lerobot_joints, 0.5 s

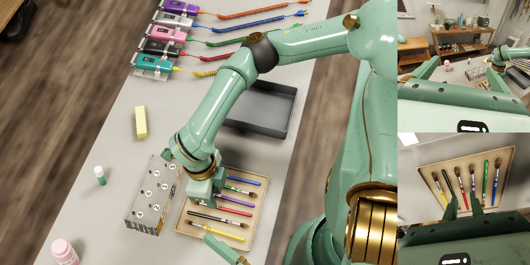R joints 80 -7 -84 76 120 -118 -60, 398 107 55, -21 -1 -98, 4 -100 0, 28. L joints 1 34 62 144 -114 95 -47, 370 364 320, 86 -46 -22, -49 -86 -12, 110. Torso joints 276. Camera 236 624 1123, 19 -53 -83, -95 -30 -3
{"right_j1.pos": 79.9, "right_j2.pos": -7.4, "right_j3.pos": -83.6, "right_j4.pos": 75.8, "right_j5.pos": 119.9, "right_j6.pos": -117.6, "right_j7.pos": -60.3, "right_grip.pos": 26, "left_j1.pos": 0.7, "left_j2.pos": 34.0, "left_j3.pos": 61.9, "left_j4.pos": 143.8, "left_j5.pos": -114.2, "left_j6.pos": 95.4, "left_j7.pos": -47.0, "left_grip.pos": 100, "t1.pos": 276.1}

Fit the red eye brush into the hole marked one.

{"right_j1.pos": 76.0, "right_j2.pos": -8.3, "right_j3.pos": -84.3, "right_j4.pos": 72.7, "right_j5.pos": 115.2, "right_j6.pos": -115.3, "right_j7.pos": -63.5, "right_grip.pos": 18, "left_j1.pos": 0.7, "left_j2.pos": 34.0, "left_j3.pos": 61.9, "left_j4.pos": 143.8, "left_j5.pos": -114.2, "left_j6.pos": 95.4, "left_j7.pos": -47.0, "left_grip.pos": 100, "t1.pos": 276.0}
